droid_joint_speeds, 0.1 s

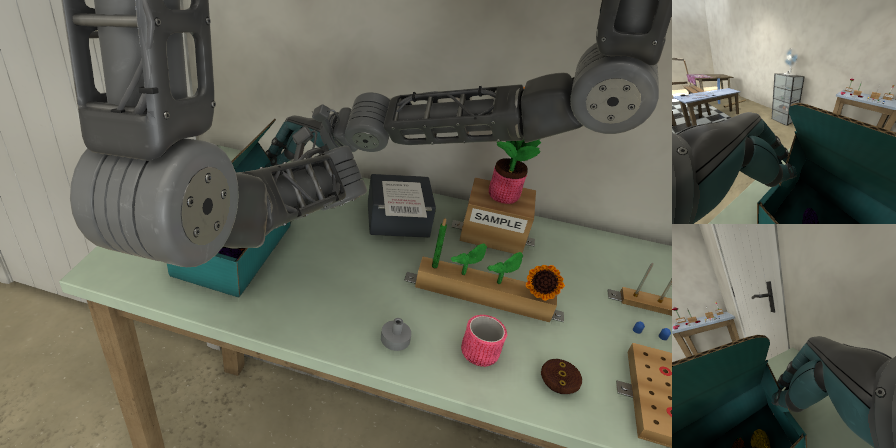R joints -7 13 -43 85 -24 -16 83, 398 45 918, 14 65 -75, 99 -9 11, 1, tips 17 35 125, 20 52 126, 4 50 123, -12 49 121. L joints -21 10 -47 90 -61 -98 170, 252 181 916, 62 22 -75, 19 -97 -13, 1, tips 19 -38 125, 21 -57 127, 4 -51 124, -12 -47 121. Torso joints 629. Base. Camera -440 314 1452, 71 -35 -61, -40 -91 5

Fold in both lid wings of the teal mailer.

[-0.16, -0.19, 0.32, -0.32, -0.34, 0.57, -0.06, 1.00, 0.000, 0.000, 0.000, 0.000, 0.000, 0.000, 0.000, 0.000, 0.000, 0.000, 0.000, 0.000, -0.05, -0.30, 0.15, -0.49, -0.40, 0.14, 0.15, 1.00, -0.009, 0.002, 0.001, 0.000, 0.000, 0.000, 0.000, 0.000, 0.000, 0.000, 0.000, 0.000, -0.003, 0.000, 0.000, 0.00]
